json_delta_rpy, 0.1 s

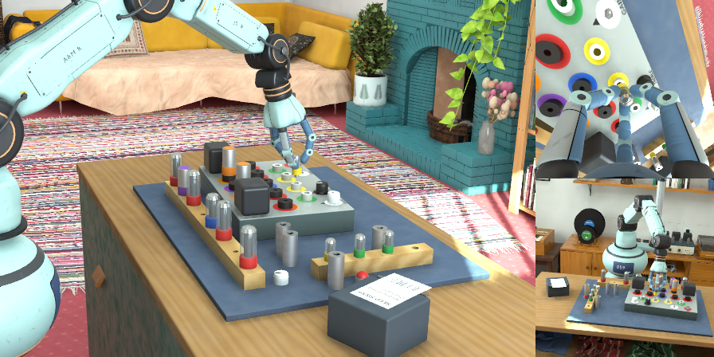R 653 216 129, 27 -3 -96, 40 -90 14, 16, tips 0 -15 146, 14 8 146, -14 8 146. Base. Camera -61 -1370 646, 36 88 -31, 93 -37 1

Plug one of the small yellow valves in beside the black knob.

{"arm": {"position": {"x": -0.1, "y": 0.2, "z": -1.3}, "grip": 0.01}}
